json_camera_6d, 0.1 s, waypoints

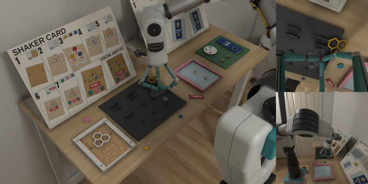R 90 3 1152, 13 79 60, 84 -40 36, 7, tips 0 -14 166, 7 4 167, -7 4 167. Camera 808, 0 -71 -71
{"arm": {"position": [0.090, 0.003, 1.152], "rotation": [-0.527, -0.454, 0.718, 0.840, -0.404, 0.361], "gripper": 0.007, "thumb": [0.000, -0.014, 0.166], "index": [0.007, 0.004, 0.167], "middle": [-0.007, 0.004, 0.167]}}

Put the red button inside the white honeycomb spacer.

{"arm": {"position": [0.090, 0.000, 1.149], "rotation": [-0.526, -0.457, 0.717, 0.841, -0.402, 0.361], "gripper": 0.000, "thumb": [0.000, -0.009, 0.164], "index": [-0.001, 0.000, 0.163], "middle": [-0.001, 0.000, 0.163]}}
